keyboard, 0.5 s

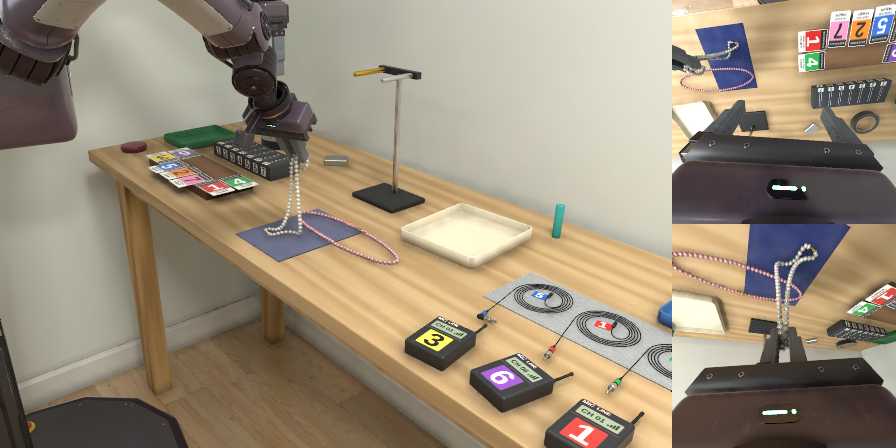R -71 341 1075, 26 81 53, -90 0 44, 13. L -139 215 1270, 0 100 0, -46 0 89, 110. Camera 506, 0 41 91, 100 0 0

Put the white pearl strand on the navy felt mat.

R> a28 f59 s25 k6 j3 x13
